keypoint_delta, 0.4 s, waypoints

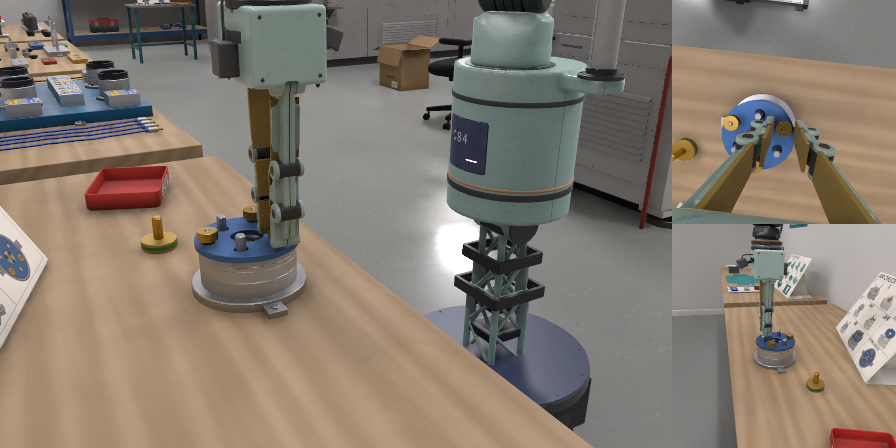R -70 281 718, 0 100 0, 43 0 -90, 34. Camera 1231, 0 37 93, 100 1 0

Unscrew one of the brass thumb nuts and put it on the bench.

R500500500534500505467500496
